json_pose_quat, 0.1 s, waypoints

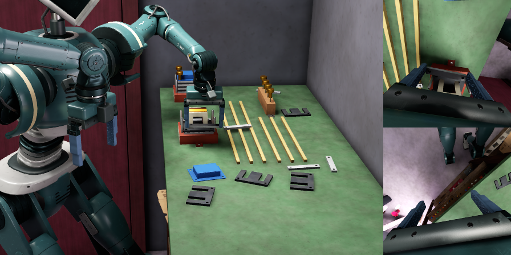R 291 -198 1051, 0 0 -100, 0 100 0, 110. L 229 413 880, -3 6 -100, -87 -50 0, 95. Base. Camera 1083 -1143 1623, -46 80 -39, 87 50 0
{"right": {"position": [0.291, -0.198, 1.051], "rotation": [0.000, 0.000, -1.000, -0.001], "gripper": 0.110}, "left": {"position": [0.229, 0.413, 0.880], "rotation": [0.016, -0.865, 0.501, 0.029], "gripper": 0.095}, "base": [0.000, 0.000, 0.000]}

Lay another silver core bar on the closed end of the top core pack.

{"right": {"position": [0.291, -0.198, 1.052]}, "left": {"position": [0.229, 0.414, 0.880], "rotation": [0.019, -0.863, 0.505, 0.031], "gripper": 0.083}, "base": [0.015, -0.012, 0.068]}
